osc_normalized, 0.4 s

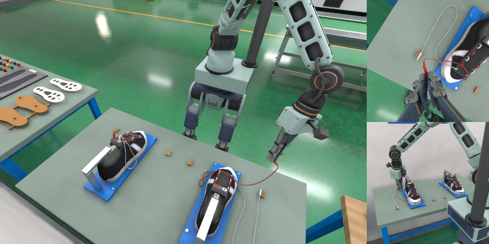R 437 334 188, 24 -9 -97, 70 -67 24, 4. Base. Camera 892 206 698, -64 -30 -71, -44 90 2

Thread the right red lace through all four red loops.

[0.334, -0.301, -0.218, -0.174, -0.177, 0.737, 1.00, 0.000, 0.000, 0.000]
